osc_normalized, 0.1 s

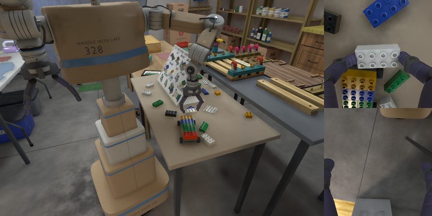R 319 -260 306, 0 0 -100, 0 100 0, 126, tips 0 -74 146, 0 74 147. L 295 329 59, 0 0 -100, 35 94 0, 57, tips 0 37 146, 0 -37 146. Base. Camera 933 -205 604, -73 41 -54, 50 86 -3

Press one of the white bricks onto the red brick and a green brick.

[-0.003, 0.004, 0.002, 0.000, 0.000, 0.000, -1.00, 0.000, 0.000, 0.000, 0.000, 0.000, 0.000, 0.072, -0.073, 0.076, -0.001, -0.003, 0.236, 0.33, 0.000, -0.009, -0.003, 0.000, 0.006, -0.004, 0.001, 0.000, -0.001]
